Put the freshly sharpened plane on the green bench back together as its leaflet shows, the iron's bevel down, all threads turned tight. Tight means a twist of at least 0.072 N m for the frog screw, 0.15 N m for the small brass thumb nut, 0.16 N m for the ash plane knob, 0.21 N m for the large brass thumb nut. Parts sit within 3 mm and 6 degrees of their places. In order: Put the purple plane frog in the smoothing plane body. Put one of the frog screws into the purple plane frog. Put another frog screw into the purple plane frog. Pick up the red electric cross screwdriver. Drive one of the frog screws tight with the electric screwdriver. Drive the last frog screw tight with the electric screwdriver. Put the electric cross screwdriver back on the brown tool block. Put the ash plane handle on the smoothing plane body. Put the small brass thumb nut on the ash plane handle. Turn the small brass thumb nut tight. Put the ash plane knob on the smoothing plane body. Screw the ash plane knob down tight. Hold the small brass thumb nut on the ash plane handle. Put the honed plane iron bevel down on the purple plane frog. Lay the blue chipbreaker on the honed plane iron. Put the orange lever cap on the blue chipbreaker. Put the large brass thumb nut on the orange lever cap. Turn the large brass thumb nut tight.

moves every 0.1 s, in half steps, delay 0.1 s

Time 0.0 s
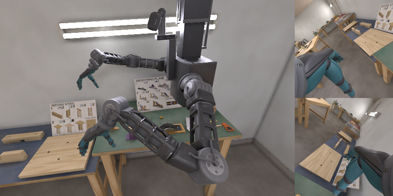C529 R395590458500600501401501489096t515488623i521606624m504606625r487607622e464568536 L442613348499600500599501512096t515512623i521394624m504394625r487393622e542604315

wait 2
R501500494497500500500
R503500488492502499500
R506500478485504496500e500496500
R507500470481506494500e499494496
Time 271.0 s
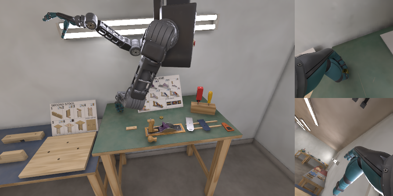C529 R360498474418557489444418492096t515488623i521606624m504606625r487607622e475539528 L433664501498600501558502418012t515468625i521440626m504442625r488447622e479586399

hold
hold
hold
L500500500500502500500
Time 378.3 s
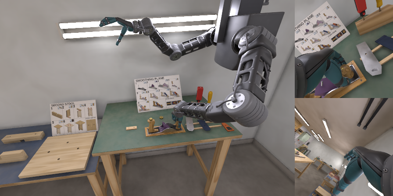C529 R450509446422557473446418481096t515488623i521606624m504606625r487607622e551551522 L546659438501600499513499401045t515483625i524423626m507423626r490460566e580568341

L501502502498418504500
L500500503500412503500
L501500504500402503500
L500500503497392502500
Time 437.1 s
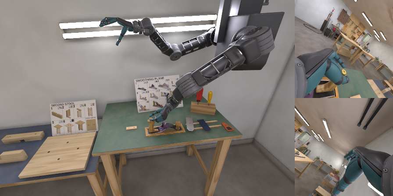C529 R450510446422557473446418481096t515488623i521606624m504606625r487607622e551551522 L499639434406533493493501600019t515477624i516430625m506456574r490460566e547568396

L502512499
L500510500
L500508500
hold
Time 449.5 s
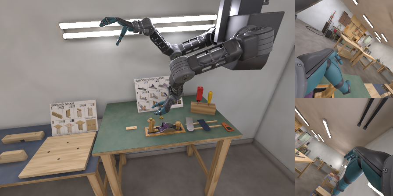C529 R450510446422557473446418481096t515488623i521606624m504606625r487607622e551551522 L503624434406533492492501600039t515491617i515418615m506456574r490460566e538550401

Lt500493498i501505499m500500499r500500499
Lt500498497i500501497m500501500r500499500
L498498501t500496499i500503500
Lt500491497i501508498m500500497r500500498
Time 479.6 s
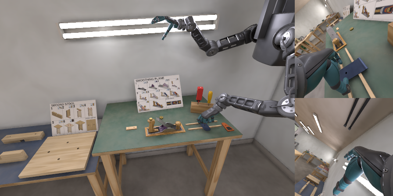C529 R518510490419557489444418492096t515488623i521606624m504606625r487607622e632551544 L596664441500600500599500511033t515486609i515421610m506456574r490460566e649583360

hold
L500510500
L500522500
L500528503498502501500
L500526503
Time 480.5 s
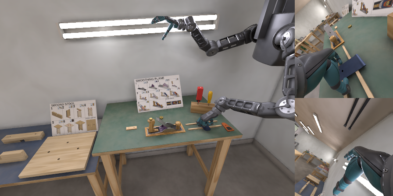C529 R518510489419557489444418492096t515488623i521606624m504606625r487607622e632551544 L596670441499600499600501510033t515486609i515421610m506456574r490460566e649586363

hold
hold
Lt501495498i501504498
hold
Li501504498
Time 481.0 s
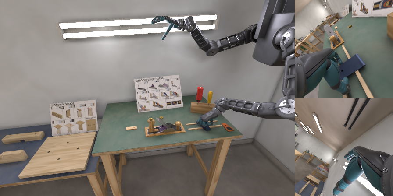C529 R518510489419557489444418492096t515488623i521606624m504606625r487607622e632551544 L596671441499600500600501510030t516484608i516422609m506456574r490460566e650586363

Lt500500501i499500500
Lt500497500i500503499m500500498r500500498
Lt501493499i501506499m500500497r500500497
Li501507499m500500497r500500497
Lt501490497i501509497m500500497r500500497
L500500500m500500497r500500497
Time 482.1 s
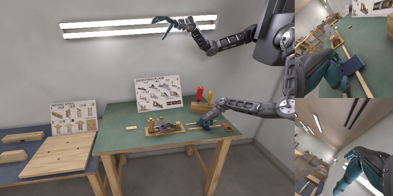C529 R518510489419557489444418492096t515488623i521606624m504606625r487607622e632551544 L596670441499600500600502510027t516482607i516424608m506456567r490459560e650586363

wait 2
L500494500
L500486500
L500480500m500500501
L500478500
L500474500
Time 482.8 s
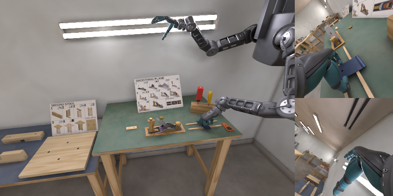C529 R518510489419557489444418492096t515488623i521606624m504606625r487607622e632551544 L596668441499600500600501510027t516482607i516424608m506456568r490459560e649585362

L500472500i501505499
L498470501
L500468503e490488490
L498462501
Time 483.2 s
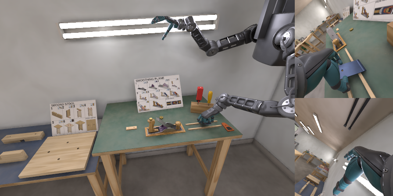C529 R518510489419557489444418492096t515488623i521606624m504606625r487607622e632551544 L596663441499600500599501510027t516482607i516424608m506456568r490459560e649584360

L493458500500504500500t501494498i501507498m500500498r500500499
L475458496497516500500
L454462495496528501500t500492498i501508497m500500497r500499498
L440468493496536501500
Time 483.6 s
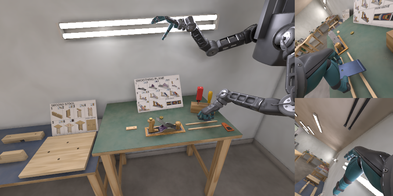C529 R518510489419557489444418492096t515488623i521606624m504606625r487607622e632551544 L595655441499600499600501506027t517482607i516424608m506456567r490459559e646580358

L437476493496540501500
L435480494496540501500t500491498i501509497m500499498r500499498
L435482494496540501500
L435482494497540502500
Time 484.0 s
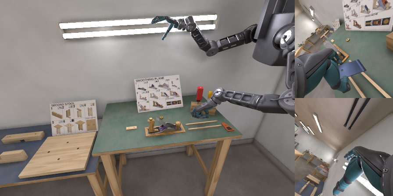C529 R518510489419557489444418492096t515488623i521606624m504606625r487607622e632551544 L582650439497600496598502479027t516482607i516424608m506456564r490457557e640573354

L435482494497540502500
L435480494497538502500e464462495
L434480492497538502500
L436480491497540502500
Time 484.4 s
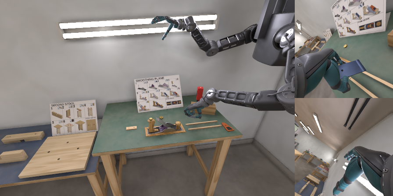C529 R518510489419557489444418492096t515488623i521606624m504606625r487607622e632551544 L569647438494600493588502453027t516482607i516424608m506455563r490457556e633566353

L437482493497540502500
L435482494497540502500
L435482494497540502500
L436480491498540504500
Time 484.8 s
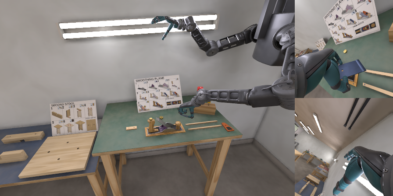C529 R518510489419557489444418492096t515488623i521606624m504606625r487607622e632551544 L556643437491599492572501430027t516482607i516424608m506455563r490457556e626560354

L437480493498540504500
L437482493498540504500
L435482494499540506500
L434482492499540506500
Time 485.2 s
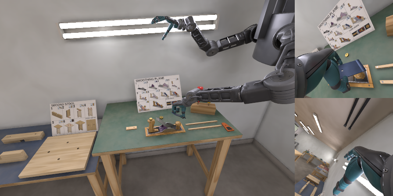C529 R518510489419557489444418492096t515488623i521606624m504606625r487607622e632551544 L543640435486599493549501413027t516482607i516424608m506455563r490457556e619556358

L435482494499540506500
L436490495496540505500
L441504495496538505500
L458538497498526504500
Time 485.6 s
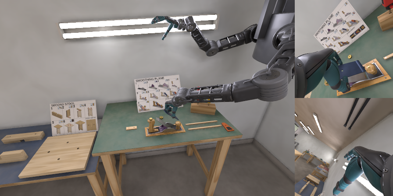C529 R518510489419557489444418492096t515488623i521606624m504606625r487607622e632551544 L529637434482598496524501403027t516482607i516424608m506455563r490457556e613558366

L479566498500514503500
L496562498
L499534498
L496510498
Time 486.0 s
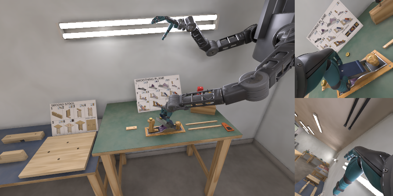C529 R518510490419557489444418492096t515488623i521606624m504606625r487607622e632551544 L524647434480598498511500401027t516482607i516424608m506455563r490457556e609564377

hold
hold
hold
hold
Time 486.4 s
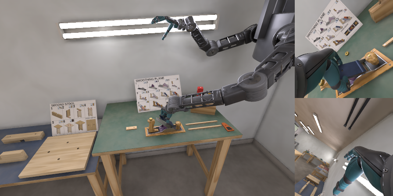C529 R518510489419557489444418492096t515488623i521606624m504606625r487607622e632551544 L524648434480598498511500401027t516482607i516424608m506455563r490457556e609565378

hold
L507504502496502495500
L511510504491504492500
L513518508492504493500e490496513
L515522506
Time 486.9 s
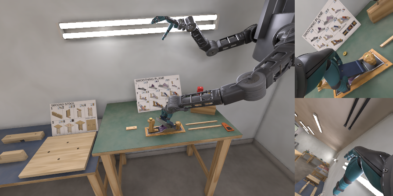C529 R518510490419557489444418492096t515488623i521606624m504606625r487607622e632551544 L525650434483598494510496401027t516482607i516424608m506455563r490457556e609565379

L516524505
L516524505
L508514504
L503504500
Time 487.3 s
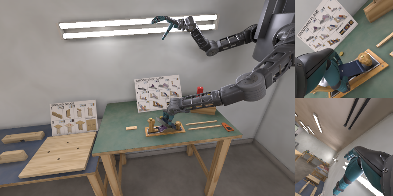C529 R518510490419557489444418492096t515488623i521606624m504606625r487607622e632551544 L528654435483598494509495401027t516482607i516424608m506455563r490457556e609566380

hold
hold
hold
L503498500501500504500
L506496501503502510500
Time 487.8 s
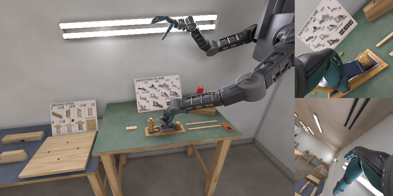C529 R518510489419557489444418492096t515488623i521606624m504606625r487607622e632551544 L529655435483598494509495401027t516482607i516424608m506455563r490457556e609566380

L507496500503502510500
L504496499502502506500
hold
L500498500501500502500
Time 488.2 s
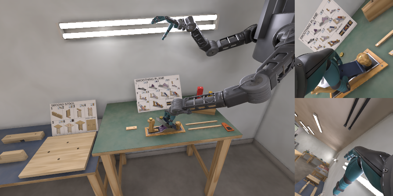C529 R518510489419557489444418492096t515488623i521606624m504606625r487607622e632551544 L529654435477597496508498400027t516482607i516424608m506455563r490457556e611566376

hold
hold
hold
L497504502499500498500
L494506505498500497500
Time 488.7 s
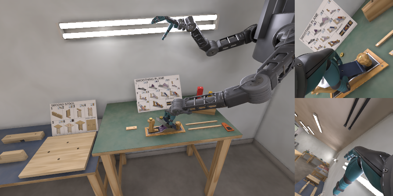C529 R518510490419557489444418492096t515488623i521606624m504606625r487607622e632551544 L529654435477597496508498400027t516482607i516424608m506455563r490457556e611567376

L493506508
L495504506
L497504502
hold
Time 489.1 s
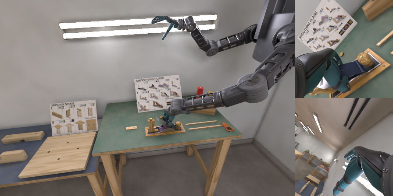C529 R518510490419557489444418492096t515488623i521606624m504606625r487607622e632551544 L528655436478598495508497400027t516482607i516424608m506455563r490457556e610567379

L498502501
L498502501
L496502501
L494504499
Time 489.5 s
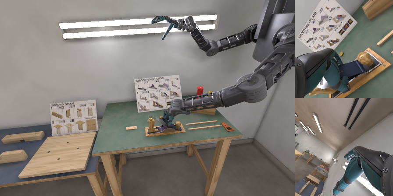C529 R518510489419557489444418492096t515488623i521606624m504606625r487607622e632551544 L528656436478597495508497400027t516482607i516424608m506455563r490457556e610568380

hold
hold
hold
hold
L497502500
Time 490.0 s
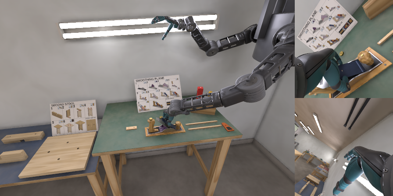C529 R518510489419557489444418492096t515488623i521606624m504606625r487607622e632551544 L527656436478597495508497400027t516482607i516424608m506455563r490457556e610568381

L494506499
L492508499
L490508500
L492506499
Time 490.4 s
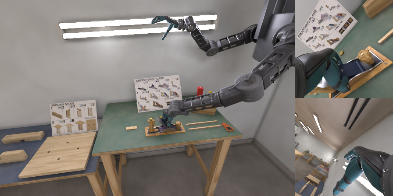C529 R518510489419557489444418492096t515488623i521606624m504606625r487607622e632551544 L526657436478598495508497400027t516482607i516424608m506455563r490457556e609569383

L493506500
L494504499
hold
hold
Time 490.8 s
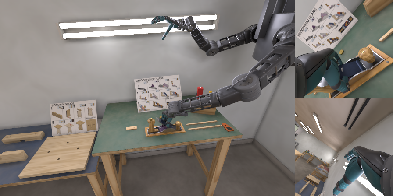C529 R518510489419557489444418492096t515488623i521606624m504606625r487607622e632551544 L525659436478598495508497400027t516482607i516424608m506455563r490457556e609569386

hold
hold
hold
L499498498
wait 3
Lt500495499i501504499
Lt499500500i500501500
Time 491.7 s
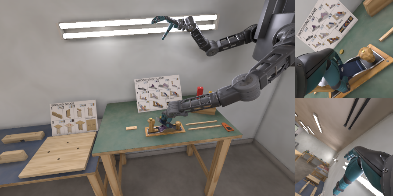C529 R518510489419557489444418492096t515488623i521606624m504606625r487607622e632551544 L525659436478598495508497400027t516482607i516424608m506455563r490457556e608569386

Lt500502501i500498500
Lt499505502i499495502
Lt499506505i499494505m500501503r500501502
Lt500504504i499496504m500501506r500502506
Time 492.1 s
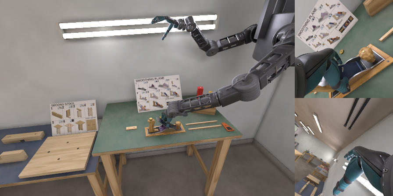C529 R518510489419557489444418492096t515488623i521606624m504606625r487607622e632551544 L525659436478598495508497400032t515485609i516420610m506455563r490457556e608569386

Lt500502502m500500506r500503507
Lm500500506r500501506
Lm500500505r500500504
hold
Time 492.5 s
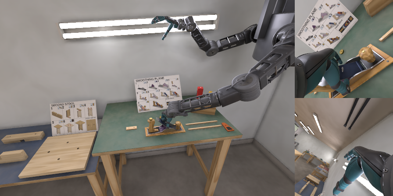C529 R518510489419557489444418492096t515488623i521606624m504606625r487607622e632551544 L525659436478598495508497400036t515488612i515418613m506456571r490460564e608569386

L506496501m500500502
L513488500
L516486501
Lr500501501
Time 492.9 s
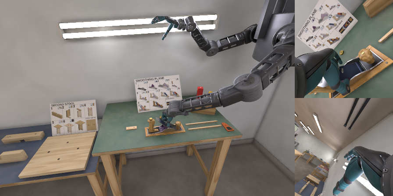C529 R518510489419557489444418492096t515488623i521606624m504606625r487607622e632551544 L526657436478597495508497400036t515488612i515418613m506456574r490459565e609569384

hold
hold
hold
L516474501t501496495i501504495
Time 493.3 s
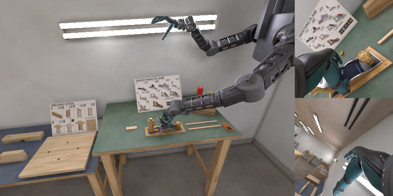C529 R518510489419557489444418492096t515488623i521606624m504606625r487607622e632551544 L527657436478597495508497400036t515488612i515418613m506456574r490460566e610568382

L537452502499502498500t501495499i501506499r500500499
L560450500499514498500t501498496i501502496r500499500e515464431
L576470501499526496500t500495499i500505498m500500499r500499499
L590492503500536493500t500500498i500499498m500500501r500500501
